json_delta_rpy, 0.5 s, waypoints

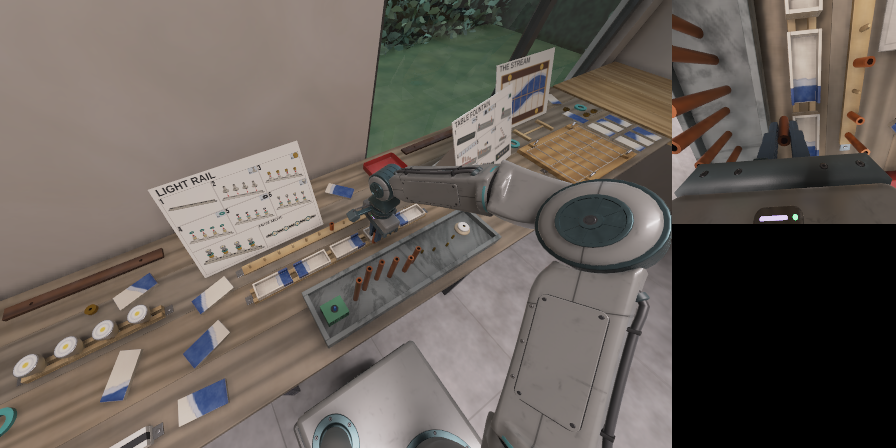R 266 504 94, 0 0 -100, 0 100 0, 15. Base. Head 60 54. Camera -40 214 717, 29 51 -81, 87 -50 0

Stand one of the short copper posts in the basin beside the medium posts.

{"arm": {"position": {"x": 101.6, "y": -79.0, "z": 2.6}, "rotation": {"roll": -0.4, "pitch": 0.2, "yaw": 0.0}, "grip": 0.08}}
